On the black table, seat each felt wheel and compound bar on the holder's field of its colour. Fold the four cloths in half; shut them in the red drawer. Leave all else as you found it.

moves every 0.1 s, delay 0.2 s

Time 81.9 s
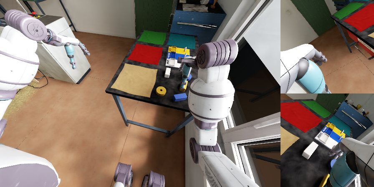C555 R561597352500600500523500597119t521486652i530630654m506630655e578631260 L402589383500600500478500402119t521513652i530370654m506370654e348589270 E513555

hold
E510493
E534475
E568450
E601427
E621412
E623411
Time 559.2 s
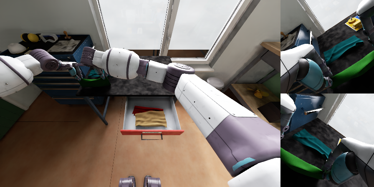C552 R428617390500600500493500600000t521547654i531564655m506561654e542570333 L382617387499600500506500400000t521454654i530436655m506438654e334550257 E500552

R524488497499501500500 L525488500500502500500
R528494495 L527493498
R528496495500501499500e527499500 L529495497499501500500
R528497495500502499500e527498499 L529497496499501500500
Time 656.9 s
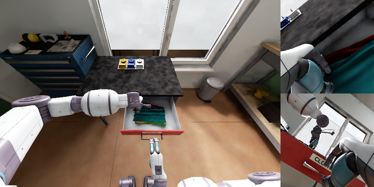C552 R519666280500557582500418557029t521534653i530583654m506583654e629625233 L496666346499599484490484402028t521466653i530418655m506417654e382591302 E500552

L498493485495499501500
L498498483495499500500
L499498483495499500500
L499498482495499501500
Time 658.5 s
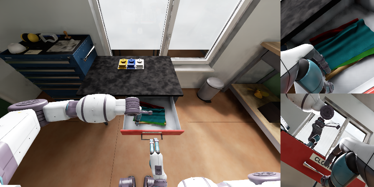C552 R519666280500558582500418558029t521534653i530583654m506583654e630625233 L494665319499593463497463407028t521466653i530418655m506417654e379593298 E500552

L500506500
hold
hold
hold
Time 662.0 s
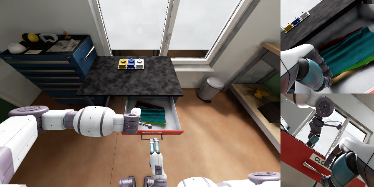C552 R519666280500558582500418558029t521534653i530583654m506583654e629625233 L494667322500600498497498400000t521452653i530435655m506435655e377598292 E500552

L500506499i499507498
L500504499501500500500t501490497i499509498m500503499
hold
hold
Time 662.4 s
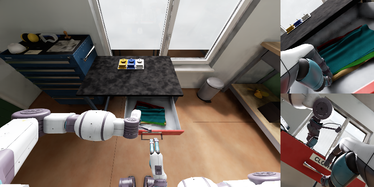C552 R519666280500558582500418558029t521534653i530583654m506583654e629625233 L494671322500600503497503400000t521450652i530436654m506438653e378601290 E500552

Lt502489496i500509496m500502499
hold
Lt502489497
Li499509497
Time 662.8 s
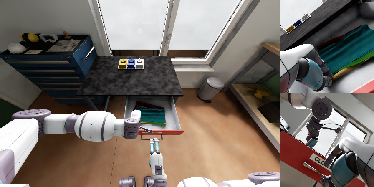C552 R519666280500558582500418558029t521534653i530583654m506583654e629625233 L494671322500600503497503400000t521450653i530438655m506439653e378601290 E500552

Li499509497
L499500501t502494498i499506498m500499500
Lt501500499i500498499m500494501
L500500501t501505500i500494500m500492501
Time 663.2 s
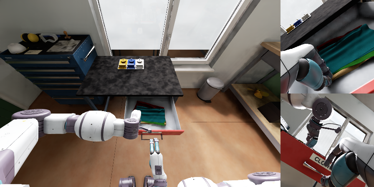C552 R519666280500558582500418558029t521534653i530583654m506583654e629625233 L494671322500600503497503400000t520449653i530437655m506439653e378601290 E500552

Li500491501m500492501
Lt501504501i500495500
hold
hold
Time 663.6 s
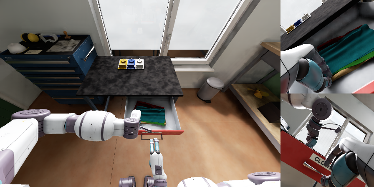C552 R519666280500558582500418558029t521534653i530583654m506583654e629625233 L494671322500600503497503400001t521453653i530432655m506432654e378601290 E500552

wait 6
L500501501
L500502502
L500504502
L500504502
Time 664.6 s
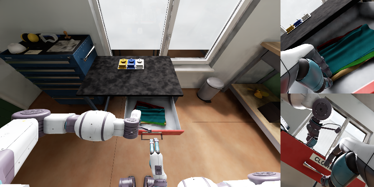C552 R519666280500558582500418558029t521534653i530583654m506583654e629625233 L494671322500600503497503400005t521455653i530430655m506430654e378601290 E500552

L500504501
L500502500
Li500499500
L500501500
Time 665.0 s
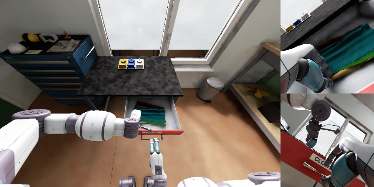C552 R519666280500558582500418558029t521534653i530583654m506583654e629625233 L494672323500600503497503400004t521455653i530430654m506430654e378601290 E500552

Li500498501
Lm500499501
Li501498501
hold
Lt500503500i501495500m501496500
L500501502t500504500
L500501503i500495500m501496500
L500501504t500504500i500493500m500494500
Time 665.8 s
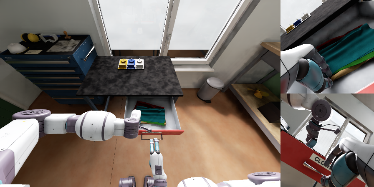C552 R519666280500558582500418558029t521534653i530583654m506583654e629625233 L494672323500600503497503400007t521456653i530428654m506428655e378601290 E500552

L500501504
L500500504t500504500i499491501m499493500
L500500503i499494501
L500501503t500505500i499492501m500493500
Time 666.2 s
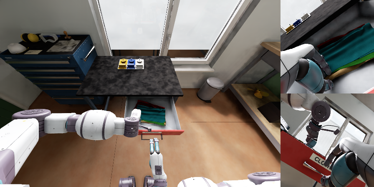C552 R519666280500558582500418558029t521534653i530583654m506583654e629625233 L494672324500600503497503400018t521460653i530423654m506422654e378601290 E500552

L500501504m500498500
L500501504t500506500i500492500m500496500
L500501503m500498500
Lm500499500
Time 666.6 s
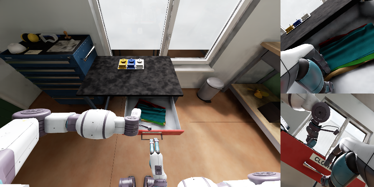C552 R519666280500557582500418557029t521534653i530583654m506583654e629625233 L494672326500600503497503400029t521465653i529416655m506416654e378601291 E500552

Lm500501500
Li501500500
hold
Li501501500
L500501500i500502500
Li500503500
hold
Li500502500
Li500502500
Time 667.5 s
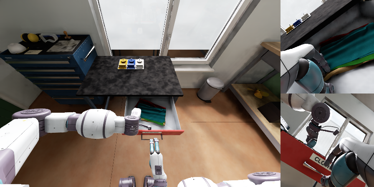C552 R519666280500558582500418558029t521534653i530583654m506583654e629625233 L494672326500600504497504400034t521469653i530414654m506416654e378601291 E500552

Li500502501
L500499500i500501501m500499500
L499496500
L499491501499501500500
L498483501498501499500i500499499
L498474503497500499500e494486507
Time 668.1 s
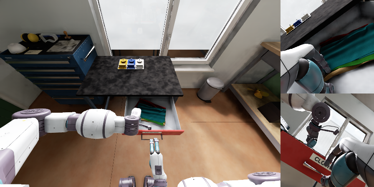C552 R519666280500558582500418558029t521534653i530583654m506583654e629625233 L494672326500600503497503400033t521469653i530416655m506415654e378600291 E500552

L497466506e494482510
L495461509e494480510
L493460510e492480508
L487464510e488479504
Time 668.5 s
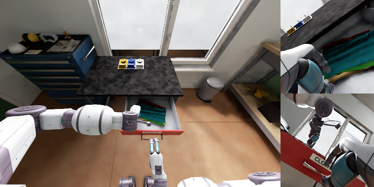C552 R519666280500557582500418557029t521534653i530583654m506583654e630625233 L493662327501600501497501400034t521469653i530415654m506415654e376595293 E500552

L479469511
L471477511
L465483510501499500500
L462487509e468476479
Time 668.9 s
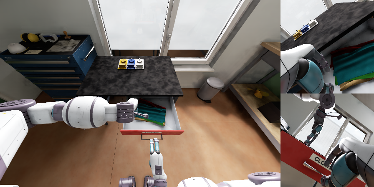C552 R519666280500558582500418558029t521534653i530583654m506583654e629625233 L487647331501600501497501400034t521469653i530415654m506415654e370587294 E500552

L461488509501499500500e468474477
L462488509e470474475
L461488509501499500500e471476473
L461488510e473476472
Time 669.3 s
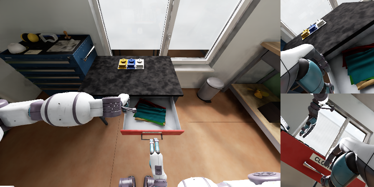C552 R519666280500558582500418558029t521534653i530583654m506583654e630624233 L472640335501600502498502400034t521469653i530415654m506415654e357577286 E500552

L461489510501499500500e474476471
L461488510e476475471
L461489509501499500500e478477470
L465489508e481480472
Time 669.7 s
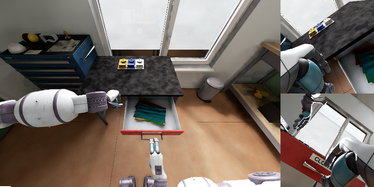C552 R519666280500557582500418557029t521534653i530583654m506583654e630625233 L456636339500600503499503400034t521469653i530415654m506415654e346567274 E500552

L471490507501499500500e486483477
L479494505e489488483
L486496504501500500500e494492489
L492498502
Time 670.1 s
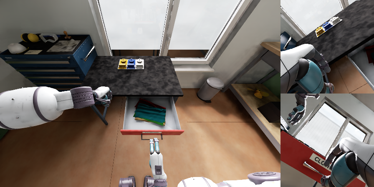C552 R519666280500558582500418558029t521534653i530583654m506583654e630625233 L442632342500600505500505400034t521469653i530415654m506415654e338559263 E500552

hold
hold
hold
R500501501
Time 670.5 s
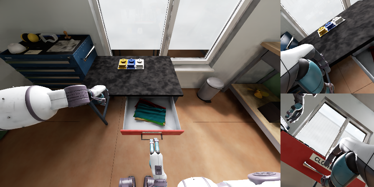C552 R519666280500558582500418558029t521534653i530583654m506583654e629625233 L438630343500600505500505400034t521469653i530415654m506415654e336556260 E500552

R500502502
R500503505
R500504507
R500506509
R500508511
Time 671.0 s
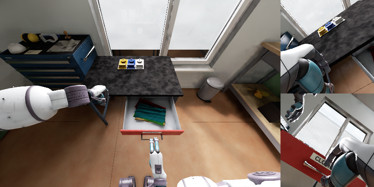C552 R519667281500557582500418557029t521534653i530583654m506583654e629625234 L438630343500600505500505400034t521469653i530415654m506415654e336556260 E500552

R500509512
R500508512
R500507511
R500505509
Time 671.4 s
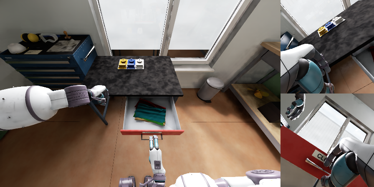C552 R519670286500557582500418557029t521534653i530583654m506583654e629625235 L438630343500600505500505400034t521469653i530415654m506415654e336556260 E500552

R500504505
R500502502
R500501501
hold
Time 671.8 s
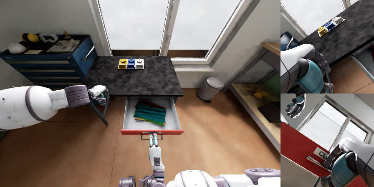C552 R519672289500557582500418557029t521534653i530583654m506583654e628625236 L438630343500600505500505400034t521469653i530415654m506415654e336556260 E500552

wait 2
Rt500503500i500497500m500497500
Rt500505500i500496500m500496500
Ri500496500m500496500
Rt500504500i500496500m500495500
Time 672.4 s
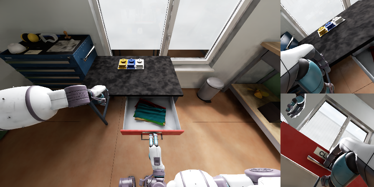C552 R519672289500557582500418557026t521535653i530581654m506581654e628625236 L438630343500600505500505400034t521469653i530415654m506415654e336556260 E500552

Rt500503500i500496500m500495500
Rt500503500i500496500m500495500
Rt500503500i500495500m500495500
Rt500503500i500495500m500495500
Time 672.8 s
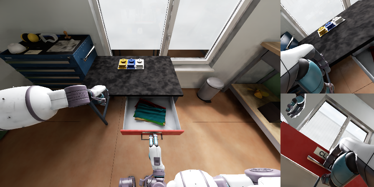C552 R519672289500558582500418558016t522540653i530576654m506575654e628625236 L438630343500600505500505400034t521469653i530415654m506415654e336556260 E500552

Rt500503500i500495500m500495500
Rt500504500i500495500m500495500
Ri500495500m500495500
Rt499504500i500495500m500496500
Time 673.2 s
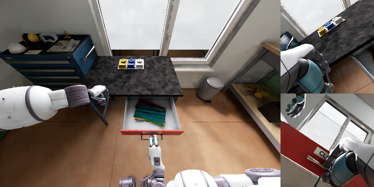C552 R519672289500558582500418558006t522543653i530571655m506569654e628625236 L438630343500600505500505400034t521469653i530415654m506415654e336556260 E500552

Rt499504500i500496500m500497500
Rt500504500i500499500
Rt500504500
Rt501503499i500495498m500499499
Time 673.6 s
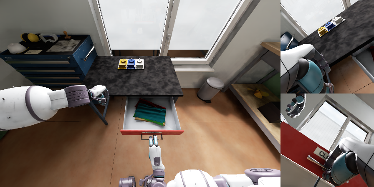C552 R519672289500557582500418557000t521548653i530567655m506565655e628625236 L438630343500600505500505400034t521469653i530415654m506415654e336556260 E500552

Rt501511496i499489496m500496498
Rt502519492i499484493m501493496
Rt502521491i499483493
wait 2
Rm500495498
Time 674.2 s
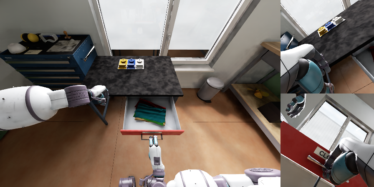C552 R519672289500558582500418558000t521551652i530565654m507562653e628625236 L438630343500600505500505400034t521469653i530415654m506415654e336556259 E500552

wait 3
R500499499
R500499501
R500499503
R500499505
R500499508
R500499511t503520492
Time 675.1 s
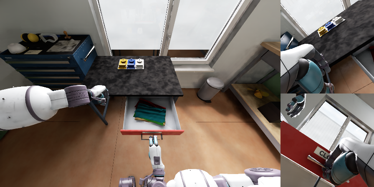C552 R519672290500558582500418558000t521551652i530563654m506560653e628625237 L438630343500600505500505400034t521469653i530415654m506415654e336556260 E500552

R500499513
R500499514
R500498515
R500498517
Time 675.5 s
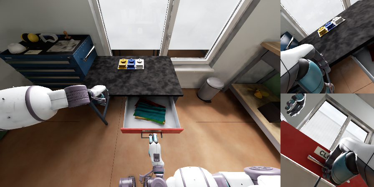C552 R519673294500558582500418558000t521551652i530563654m506560653e628625238 L438630343500600505500505400034t521469653i530415654m506415654e336556260 E500552

R500498520
R500498521
R500498522
R500498522
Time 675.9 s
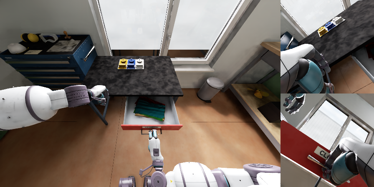C552 R519673301500557582500418557000t521550652i530562654m506560653e628624240 L438630343500600505500505400034t521469653i530415654m506415654e336556260 E500552

R500498522
R500498522
R500498522
R500498522
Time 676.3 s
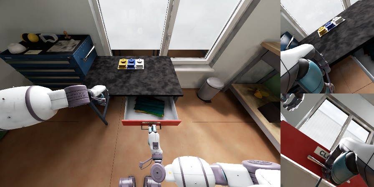C552 R519673309500557582500418557000t521550652i530562654m506560653e628624243 L438630343500600505500505400034t521469653i530415654m506415654e336556260 E500552

R500498523
R500498523
R500498522
R500498522
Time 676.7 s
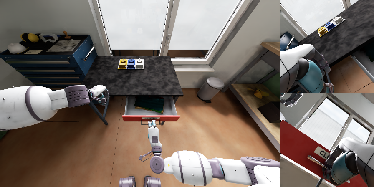C552 R519673318500557582500418557000t521550652i530562654m506560653e627623246 L438630343500600505500505400034t521469653i530415654m506415654e336556260 E500552

R500498522
R500498522
R500498522
R501498522
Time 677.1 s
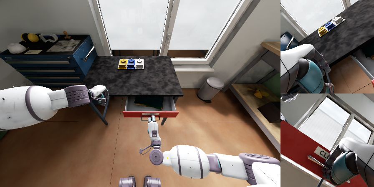C552 R519673326500557582500418557000t521550652i530562654m506560653e626623249 L438630343500600505500505400034t521469653i530415654m506415654e336556260 E500552

R500498522
R500498522
R500498522
R500498521
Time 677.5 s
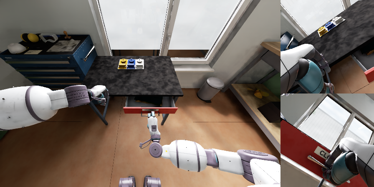C552 R519673335500557582500418557000t521550652i530562654m506560653e625623252 L438630343500600505500505400034t521469653i530415654m506415654e336556260 E500552

R500498521
R500498521
R501498521
R501498519
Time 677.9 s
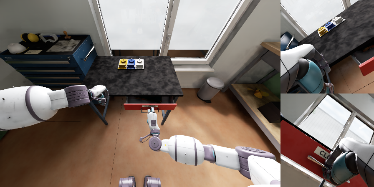C552 R519673343500557582500418557000t521550652i530562654m506560653e624623255 L438630343500600505500505400034t521469653i530415654m506415654e336556260 E500552

R500498518
R500498516
R501498514
R500498512
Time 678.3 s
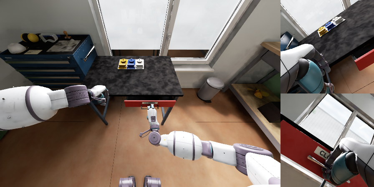C552 R519673351500557582500418557000t521550652i530562654m506560652e623623258 L438630343500600505500505400034t521469653i530415654m506415654e336556260 E500552

R500498510
R500498509
R500498507
R500499505
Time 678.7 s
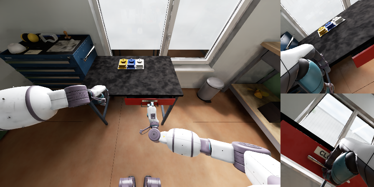C552 R519673356500557582500418557000t521550652i530562654m506560652e622623260 L438630343500600505500505400034t521469653i530415654m506415654e336556260 E500552

R500499503
hold
hold
hold
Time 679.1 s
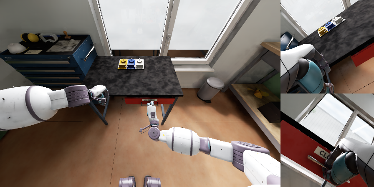C552 R519673357500557582500418557000t521550652i530562654m506560652e621623261 L438630343500600505500505400034t521469653i530415654m506415654e336556260 E500552

R500498501
hold
R500499502
R500499502
R500498503
hold
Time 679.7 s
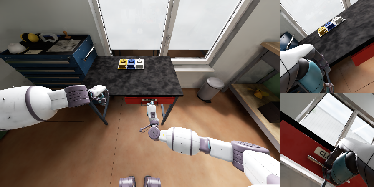C552 R519673358500557582500418557000t521550652i530562654m506560652e621623261 L438630343500600505500505400034t521469653i530415654m506415654e336556260 E500552

R500499503
hold
R501498502
R500498502
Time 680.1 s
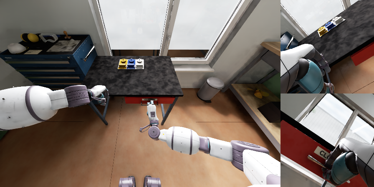C552 R519673359500557582500418557000t521550652i530562654m506560652e621623261 L438630343500600505500505400034t521469653i530415654m506415654e336556260 E500552

R500499503
R500499503
R501498502
R501498502
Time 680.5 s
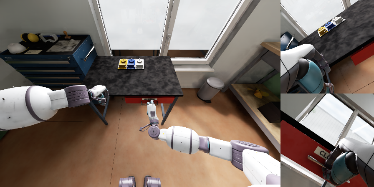C552 R519673360500557582500418557000t521550652i530562654m506560652e620623262 L438630343500600505500505400034t521469653i530415654m506415654e336556260 E500552

R500499503
R500499503
R500499503
R501498503
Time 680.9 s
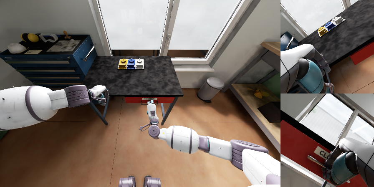C552 R519673361500557582500418557000t521550652i530562654m506560652e620623262 L438630343500600505500505400034t521469653i530415654m506415654e336556260 E500552

hold
R500499502
R500499503
hold
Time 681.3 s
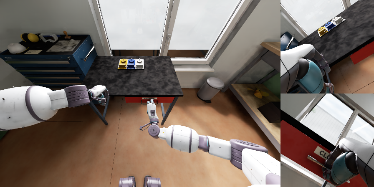C552 R519673362500557582500418557000t521550652i530562654m506560652e620623262 L438630343500600505500505400034t521469653i530415654m506415654e336556260 E500552

R500498503
R500498503
hold
hold
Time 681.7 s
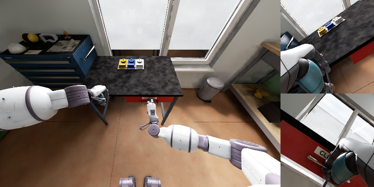C552 R519673363500557582500418557000t521550652i530562654m506560652e620623263 L438630343500600505500505400034t521469653i530415654m506415654e336556260 E500552

hold
R500499501
hold
R500498502
hold
R501498503
hold
R500498503
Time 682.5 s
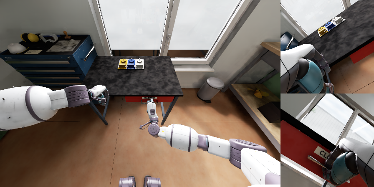C552 R519673364500557582500418557000t521550652i530562654m506560652e620623263 L438630343500600505500505400034t521469653i530415654m506415654e336556260 E500552

R500499500
R500499499
hold
hold
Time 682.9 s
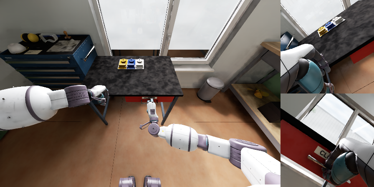C552 R519673364500557582500418557000t521550652i530562654m506560652e620623263 L438630343500600505500505400034t521469653i530415654m506415654e336556260 E500552

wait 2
R500498500t503517493i499490495m500499499 Lt501503500i500497500m500497500
R500497499t501505497i500501499m499507501 L499500499t501507500i500494500m500494500
Rt500487500i501514502m499515502 Lt500510500i500491500m500491500
Rt499479501i501522502m500519502 L498500498t500511500i500490500m500490500
R500498497t500479501i500519501 L498500497
Rt500488501i500512500m500513501 L497500497m500496500
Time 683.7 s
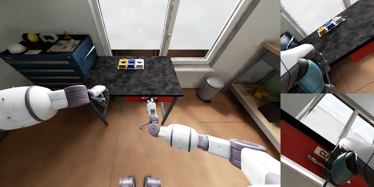C552 R519672364500557582500418557000t521548651i530565654m506566653e620623263 L438630343500600505500505400045t521474653i530409654m506409654e336556259 E500552

Rt501497501i500507500m500511501 L497499497
R501500500t500501500i500505500m500510500 L497500498
Rt500502500i499504500m500509501 L497500498
L497500497
